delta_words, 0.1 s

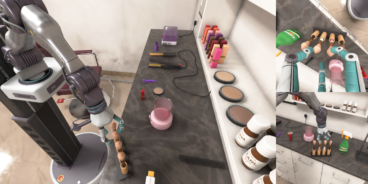R -110 462 282, 20 97 -14, 7 13 99, 48, tips 0 -30 123, 26 15 123, -27 15 123. Camera 654, -2 67 74, 100 3 0

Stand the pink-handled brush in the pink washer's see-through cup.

R left 8 up 9 away 21 tipnear 3 cw 1 tipright 5 open 1t500500500i500500500m500500500
